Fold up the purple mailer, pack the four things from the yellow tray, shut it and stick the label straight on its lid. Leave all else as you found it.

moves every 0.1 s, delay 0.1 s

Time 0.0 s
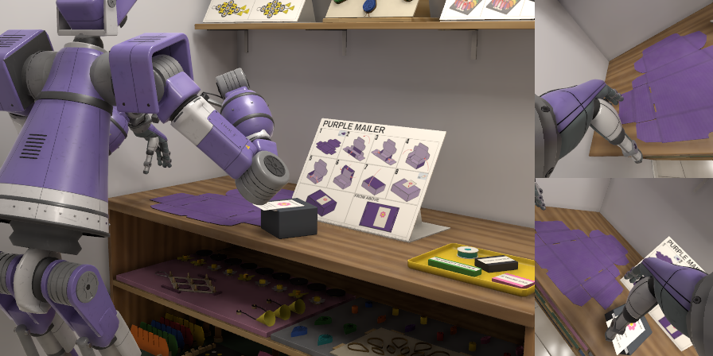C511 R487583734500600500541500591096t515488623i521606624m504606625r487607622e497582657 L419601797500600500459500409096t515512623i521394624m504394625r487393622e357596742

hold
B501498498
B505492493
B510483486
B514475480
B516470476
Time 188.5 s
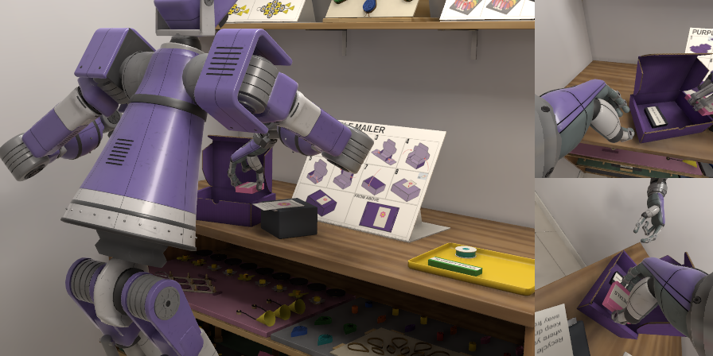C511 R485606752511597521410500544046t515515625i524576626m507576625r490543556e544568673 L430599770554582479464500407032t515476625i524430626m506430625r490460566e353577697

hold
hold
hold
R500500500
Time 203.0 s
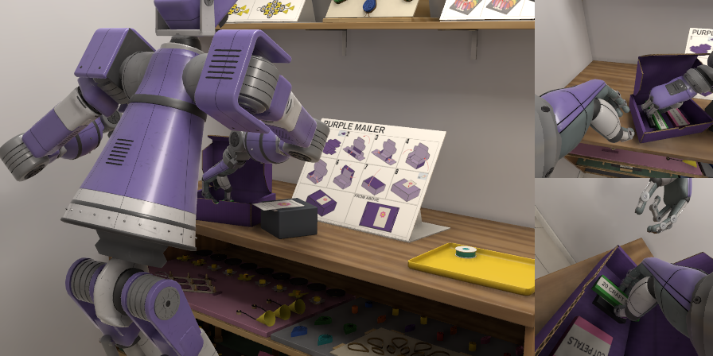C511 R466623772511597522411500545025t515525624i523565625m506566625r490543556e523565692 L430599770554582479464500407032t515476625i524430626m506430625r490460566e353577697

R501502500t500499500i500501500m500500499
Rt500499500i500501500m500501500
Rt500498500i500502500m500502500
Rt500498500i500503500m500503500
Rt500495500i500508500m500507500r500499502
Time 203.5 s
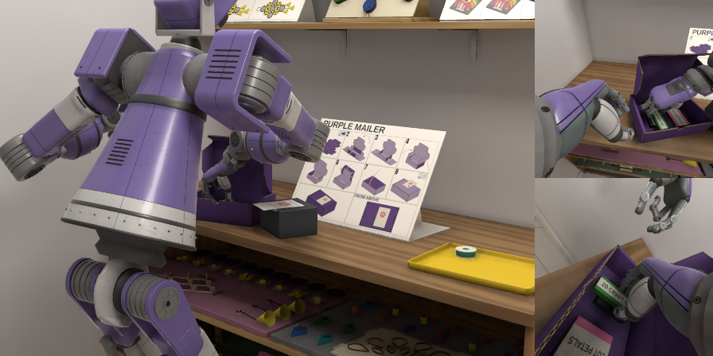C511 R466623772511597522411500545029t515523624i523566625m506567625r490543556e523565692 L430599770554582479464500407032t515476625i524430626m506430625r490460566e353577697

Rt500490500i500516501m500512501r500499505
Rt500486500i500524500m500515500r500499505
Rt500485500i500528499m500516500r500499506
Rt500490500i500514499r500499505
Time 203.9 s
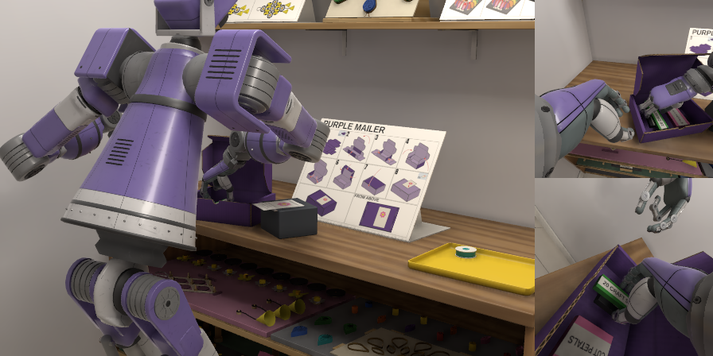C511 R466623772511597522411500545053t515513625i523581625m506580626r490541560e523566692 L430599770554582479464500407032t515476625i524430626m506430625r490460566e353577697

Ri501501500r500499504
Ri501495501
Ri500496501
R500498500
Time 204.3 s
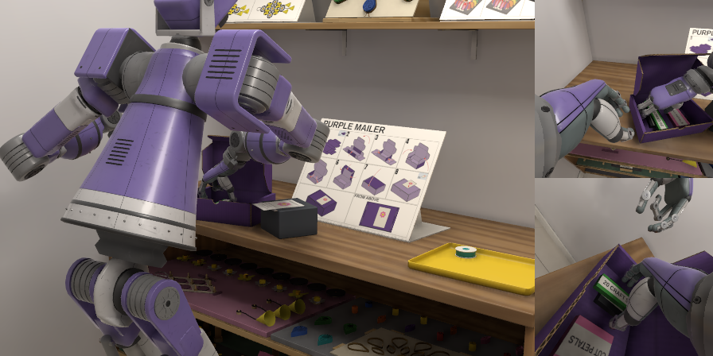C511 R466623772511597522411500546074t515503625i524593625m506590625r490540565e523566692 L430599770554582479464500407032t515476625i524430626m506430625r490460566e353577697

R499487499i500499500
R500473497
R502462491
R507459484
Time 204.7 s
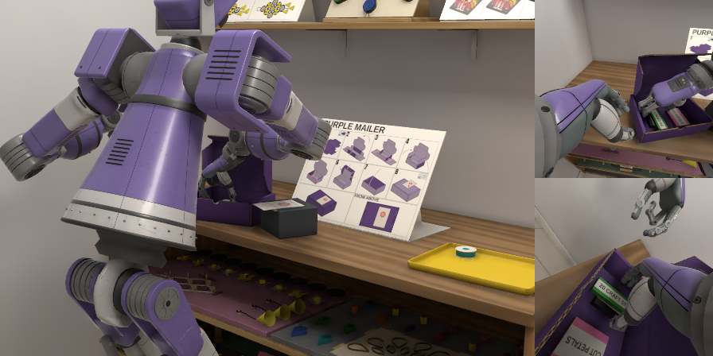C511 R466618771511597522411500545073t515503625i524591625m506590625r490540566e525564692 L430599770554582479464500407032t515476625i524430626m506430625r490460566e353577697

R523471477
R539485472
R549494470e542495467
R550496470
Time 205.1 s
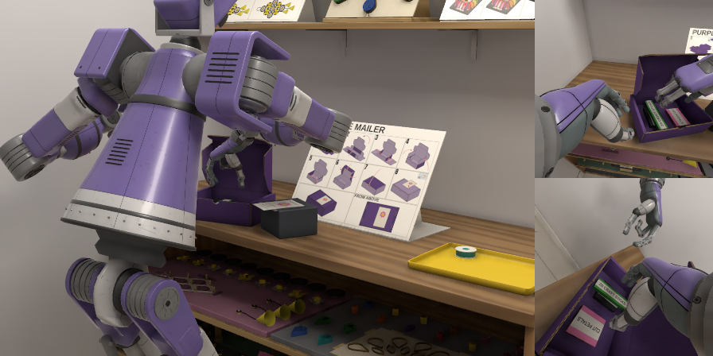C511 R475605763511597522411500546073t515503625i524591625m506590625r490540566e538559686 L430599770554582479464500407032t515476625i524430626m506430625r490460566e353577697

R551496470
R550496470
R550497471
R551498469499501500500
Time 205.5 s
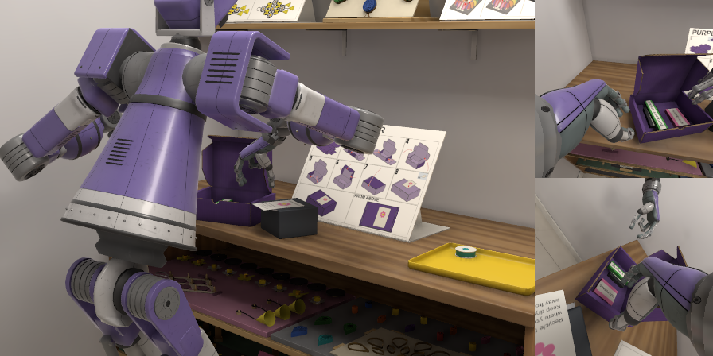C511 R495603750511597522411500546073t515503625i524591625m506590625r490540566e553557670 L430599770554582479464500407032t515476625i524430626m506430625r490460566e353577697

R549499469499503500500
R550500468499506500500e520490454
R548501468499507500500e517489454
R548501468499507500500e513489454
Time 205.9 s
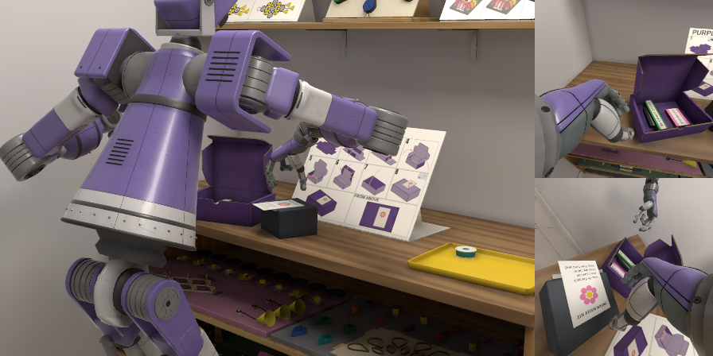C511 R516602737512597521413500549073t515503625i524591625m506590625r490540566e563555650 L430599770554582479464500407032t515476625i524430626m506430625r490460566e353577697

R547501468499506500500
R549500468500507500500
R547501468500507500500
R547501468500506499500
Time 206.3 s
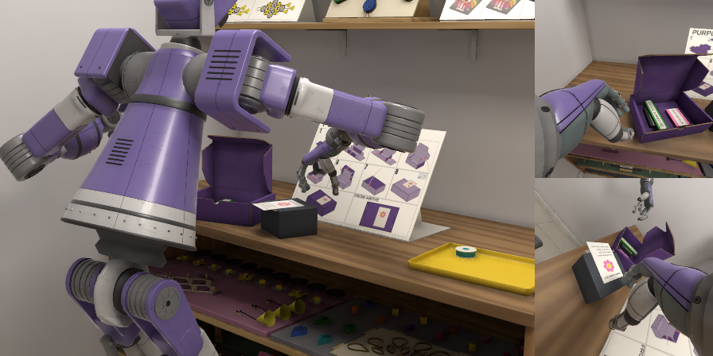C511 R537603724514597520418500558073t515503625i524591625m506590625r490540566e567551631 L430599770554582479464500407032t515476625i524430626m506430625r490460566e353577697

R548501468499506499500
R548501468499507500500
R549501467500507500500
R547501468500507500500
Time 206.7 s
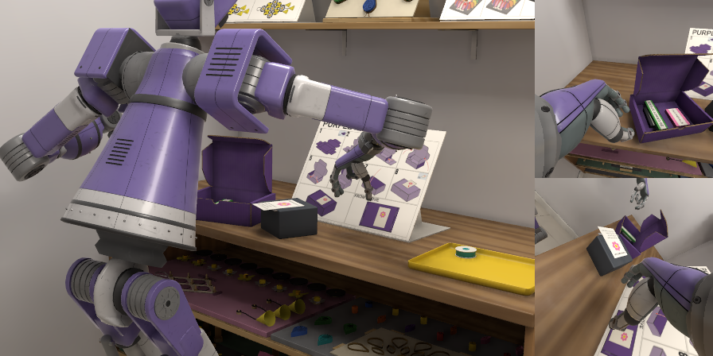C511 R557603710516597518424500565073t515503625i524591625m506590625r490540566e567546615 L430599770554582479464500407032t515476625i524430626m506430625r490460566e353577697

R547501469499507500500e496487478
R548501469499507500500e497488483
R549501468500507500500
R547502467500506500500
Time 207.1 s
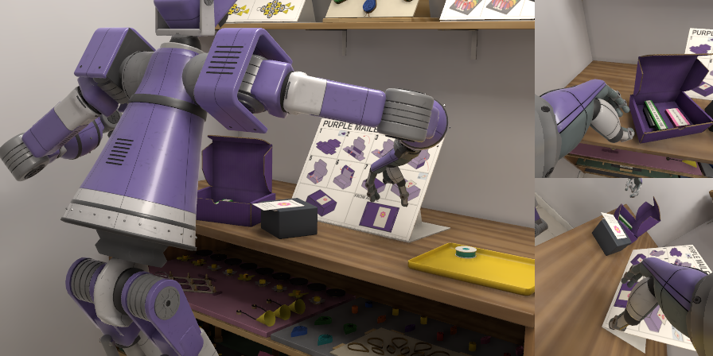C511 R577603697517597517431500573073t515503625i524591625m506590625r490540566e565541605 L430599770554582479464500407032t515476625i524430626m506430625r490460566e354577697

R548501467500507499500
R548501468499507499500
R548501468499507500500
R546503470500506500500
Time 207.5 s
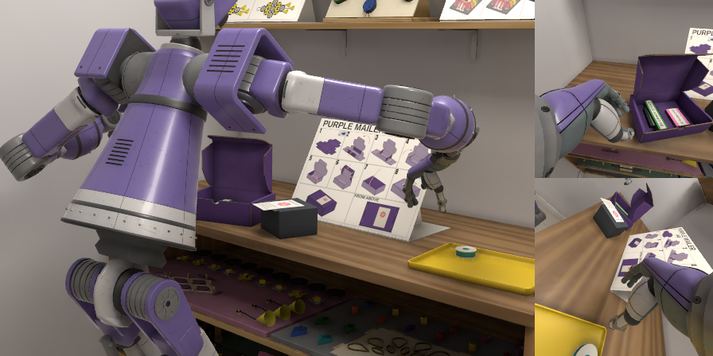C511 R597604683519597515438500579073t515503625i524591625m506590625r490540566e564540601 L430599770554582479464500407032t515476625i524430626m506430625r490460566e353577697

R539513474500506499500
R530524480499505499500
R517529489
R505526496e502508509
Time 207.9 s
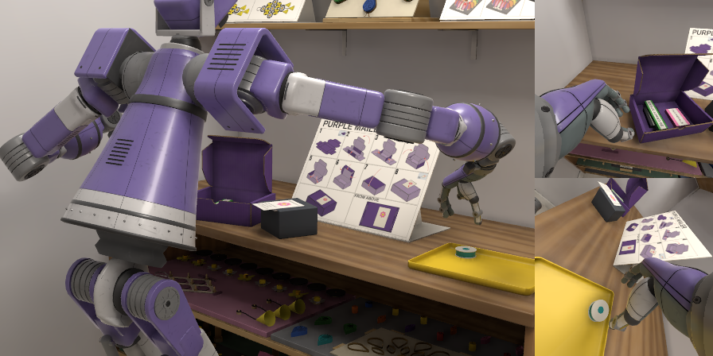C511 R614609671520597513445500584073t515503625i524591625m506590625r490540566e565543604 L430599770554582479464500407032t515476625i524430626m506430625r490460566e353577697

R500516500
hold
R500501500
R500500499500500500500
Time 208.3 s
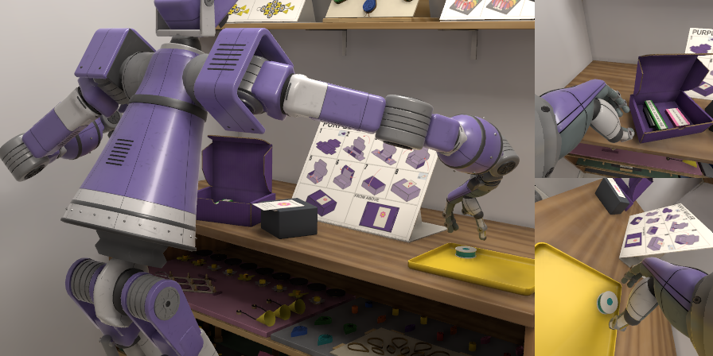C511 R615616671520597513446500584073t515503625i524591625m506590625r490540566e565545607 L430599770554582479464500407032t515476625i524430626m506430625r490460566e353577697

hold
R500502500500499500500t500502500i500497500m500497500
R501510500500495500500t500504500i500494500m500495500
R501517500500491500500i500494500m500495500
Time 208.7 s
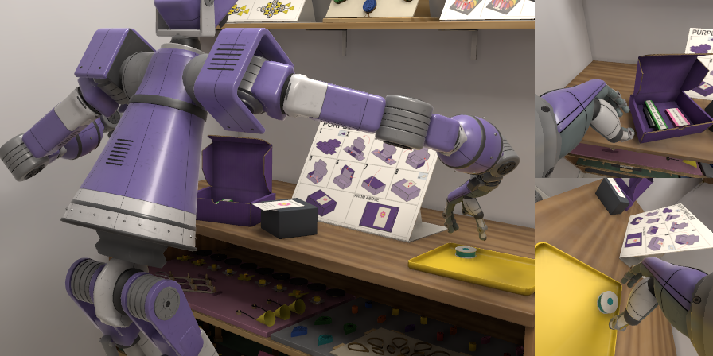C511 R615616670520597513445500584072t515503625i524590625m506590625r490540566e565545607 L430599770554582479464500407032t515476625i524430626m506430625r490460566e353577697

R500521501501490501500t500504500i500494500m500495500
R500519501500492500500t500504500i500495500m500495500
R500515500500496500500t500504500i500495500m500495500
R500510500t500504500i500495500m500495500
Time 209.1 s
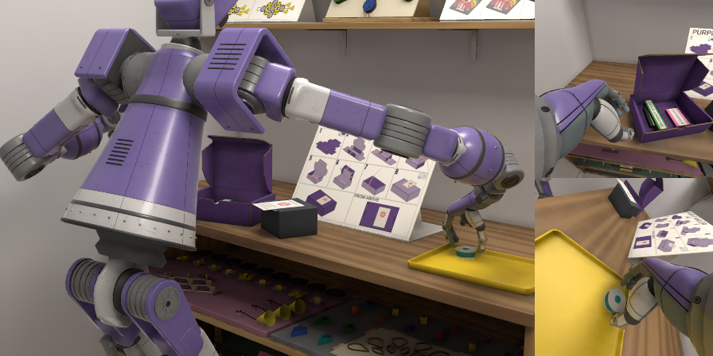C511 R615624671518597516435499576059t515508625i524582625m506583625r490540566e566551614 L430599770554582479464500407032t515476625i524430626m506430625r490460566e353577697

R500507500t500504500i500495500m500495500
R500504500t500504500i500495500m500495500
Rt500504500i500495500m500495500
Rt500504500i500495500m500495500
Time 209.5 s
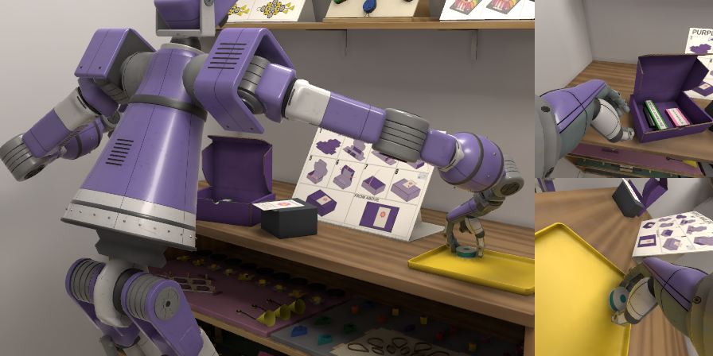C511 R615627671518597516435499576048t515513625i524576625m506576625r490540566e565553617 L430599770554582479464500407032t515476625i524430626m506430625r490460566e353577697

Rt500505500i500495500m500495500
R501501500t500501500i500499500m500499500
Rt501508499i499497499m500497499
R500501500t501515498i499494499m500494498r500500497
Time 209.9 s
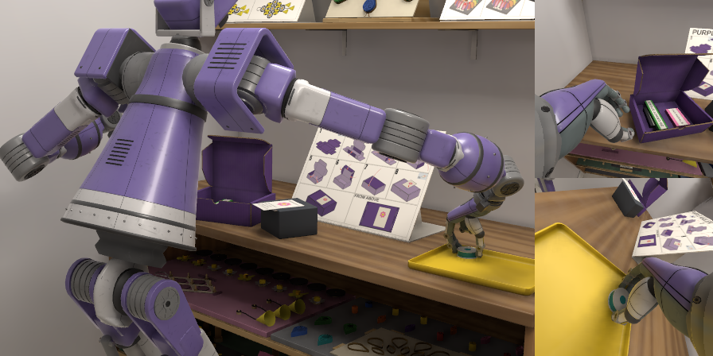C511 R615627671518597516435499576044t515514625i524573626m506573626r490540566e565553617 L430599770554582479464500407032t515476625i524430626m506430625r490460566e353577697

Rt501519497i499492498m500492497
Rr500500497
R500498500t501519496i499490498m500491497r500500497
R500487500t501519497
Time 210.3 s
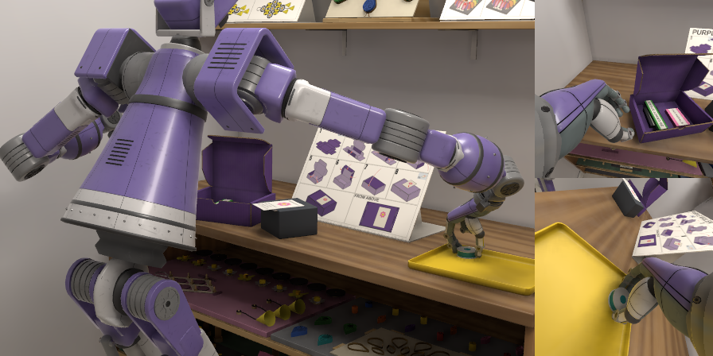C511 R615627671518597516435499576042t515516624i524573625m506572625r490540563e565553617 L430599770554582479464500407032t515476625i524430626m506430625r490460566e353577697

R501473500r500500497
R500462500
R497458502500499500500r500501497
R488461508
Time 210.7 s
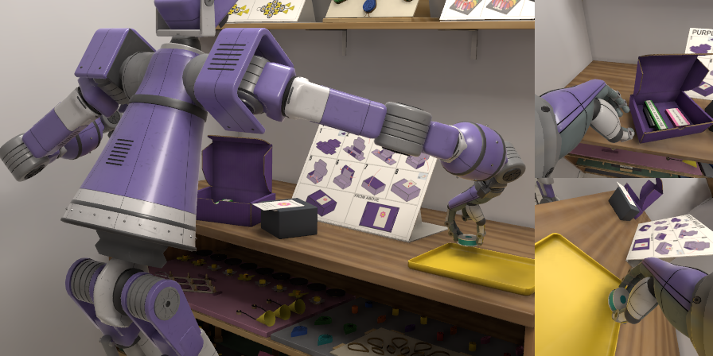C511 R616617671518597516435500576041t515516624i524572625m506572625r490540559e566548612 L430599770554582479464500407032t515476625i524430626m506430625r490460566e353577697

R478467515500498500500
R467480522500496500500r500501499e498485486
R459491528500495501500
R454498531500495501500
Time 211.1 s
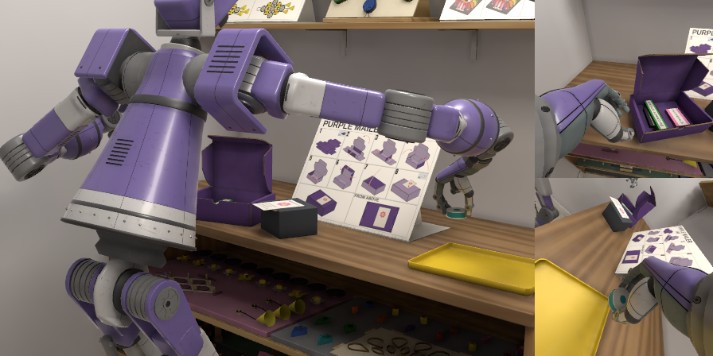C511 R607604676519597516432501574041t515516624i524572625m506572625r490541557e565541605 L430599770554582479464500407032t515476625i524430626m506430625r490460566e353577697

R454499531501495501500r499501499
R454498531501495501500
R455498530500496500500
R455499530500496500500
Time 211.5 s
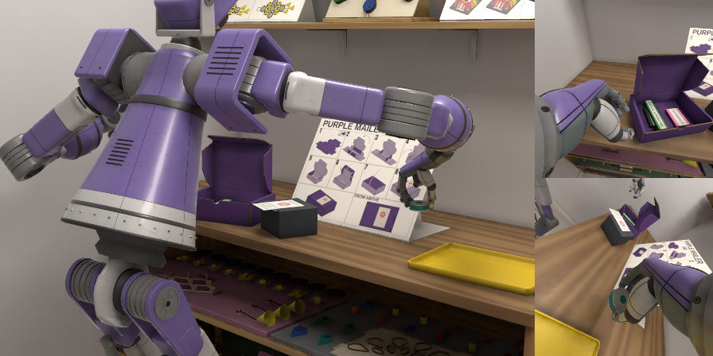C511 R588603689516597518427500569041t515516624i524572625m506572625r489543556e565541604 L430599770554582479464500407032t515476625i524430626m506430625r490460566e353577698

R454499531501495501500
R454499531501495501500e504506518
R454498531500495500500e504506520
R454498531500495500500e504507524
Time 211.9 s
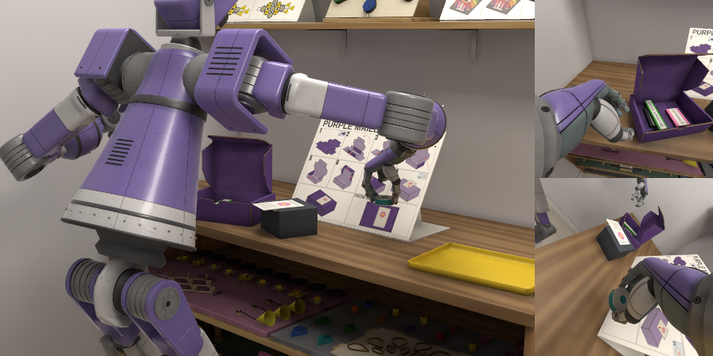C511 R569603702515597519423500564041t515516624i524572625m506572625r489543556e566543610 L430599770554582479464500407032t515476625i524430626m506430625r490460566e353577697

R454499531500495500500e504508528
R454499531500495500500
R455498530501495500500
R454498531501495501500
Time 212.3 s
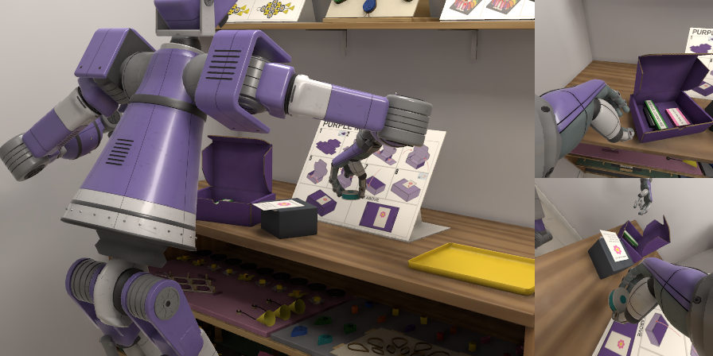C511 R550602715514597519419501558041t515516624i524572625m506572625r489543556e568547621 L430599770554582479464500407032t515476625i524430626m506430625r490460566e353577697

R455499530500495501500
R455499530500495500500
R456499530500496500500e493506541
R454498531501496500500e491505544
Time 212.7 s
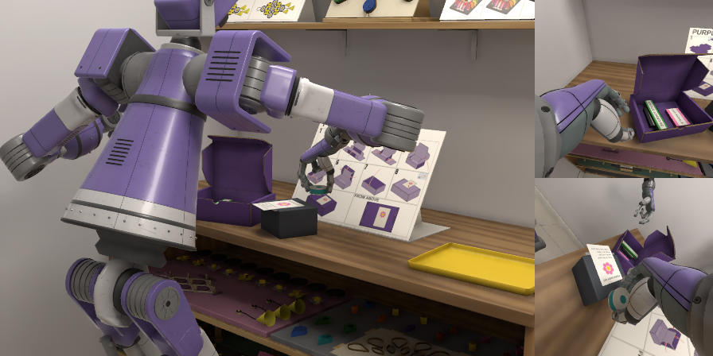C511 R531601728513597520415500552041t515516624i524572625m506572625r489543556e567551637 L430599770554582479464500407032t515476625i524430626m506430625r490460566e353577697

R455498530501496500500e488506544
R454501529500495500500e484508543
R454502529e481507543
R454506528501498500500e478507540
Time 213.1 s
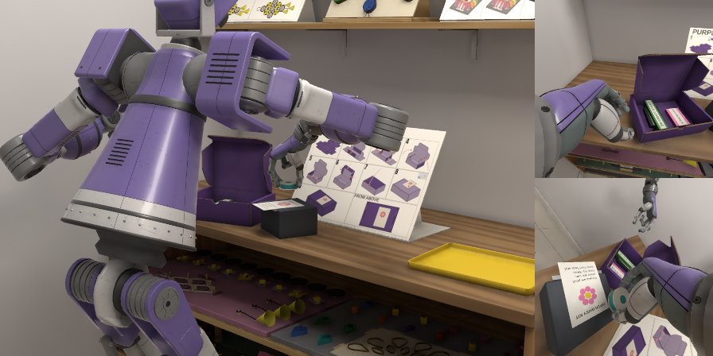C511 R511601740511597521412500547041t515516624i524572625m506572625r489543556e562554656 L430599770554582479464500407032t515476625i524430626m506430625r490460566e353577697

R454509526e476509538
R454509525e473508536
R458509523
R467506518
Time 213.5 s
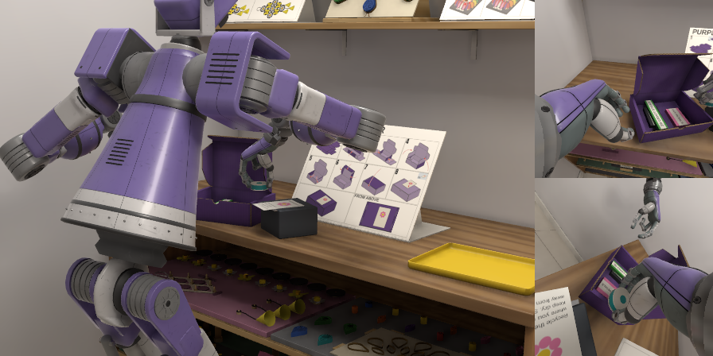C511 R492604752511597521411500545041t515516624i524572625m506572625r489543556e551557673 L430599770554582479464500407032t515476625i524430626m506430625r490460566e353577697

R477506512
R488503506
R496501502
hold
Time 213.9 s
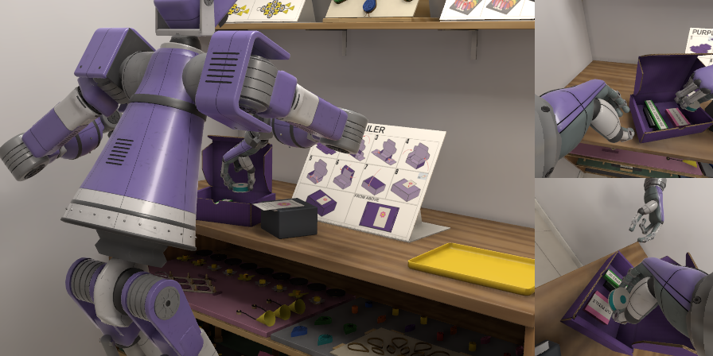C511 R481607758511597522411500545041t515516624i524572625m506572625r489543556e544559680 L430599770554582479464500407032t515476625i524430626m506430625r490460566e353577697

hold
R502513504
R503527508
R502533507
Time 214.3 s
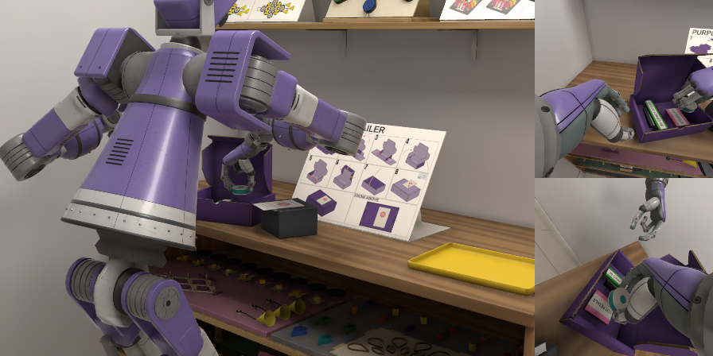C511 R481610759511597522411500545041t515516624i524572625m506572625r489543556e543560680 L430599770554582479464500407032t515476625i524430626m506430625r490460566e353577697

R501530504
R501523502
R501516501
R500508500
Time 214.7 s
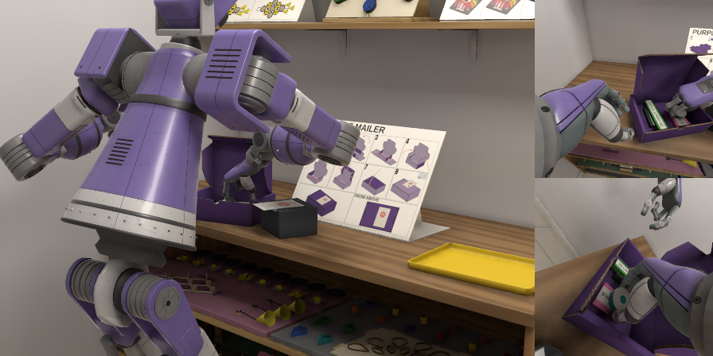C511 R482621761511597522411500545041t515516624i524572625m506572625r489543556e540566680 L430599770554582479464500407032t515476625i524430626m506430625r490460566e353577697

hold
hold
Rt500514498i500493499m500493499
Rt500505500i500498500m500498500
Rt500499500i500501500m500501500
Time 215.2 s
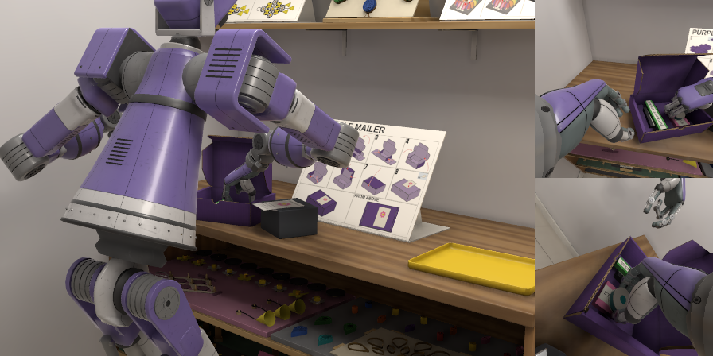C511 R482623760511597522411500545042t515516624i524572625m506572625r489543556e539567680 L430599770554582479464500407032t515476625i524430626m506430625r490460566e353577697

Rt500499500i499501500
Rt500499500i500502500m500502500
Rt500498500i500502500m500502500
Rt500495500i500506500m500507500r500499502
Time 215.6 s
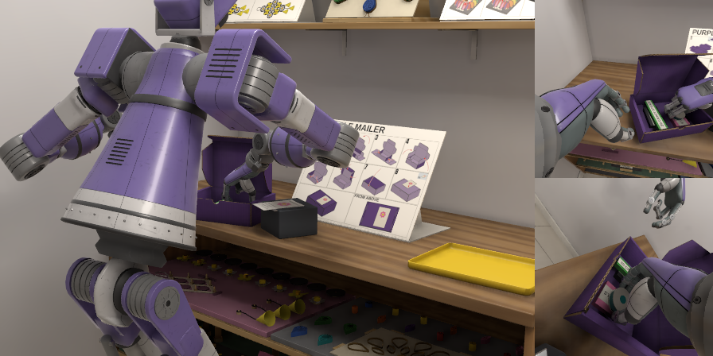C511 R482623760511597522411500545046t515514625i524574625m506574625r489543556e539567680 L430599770554582479464500407032t515476625i524430626m506430625r490460566e353577697

Rt500496500i500507500m500507500r500499505
Rt500499500r501497506
Rr501498506
Rr500499505
